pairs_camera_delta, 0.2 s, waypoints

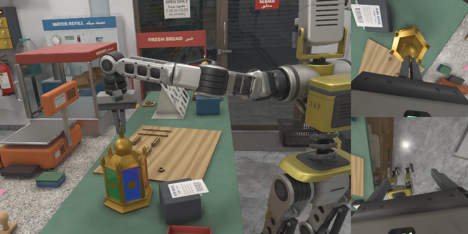R 621 -347 1409, 5 94 34, 96 -14 24, 110. L -172 39 929, 5 94 35, -100 6 -1, 6. Base. Camera 603, -5 -94 -34

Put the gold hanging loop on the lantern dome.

R: position x=+0 y=+0 z=+0 | L: position x=+0 y=+1 z=+0 rotation rx=+0.5 ry=+10.3 rz=+3.8 grip=-6 | base forward=+0 left=+0 turn_left=+0.0
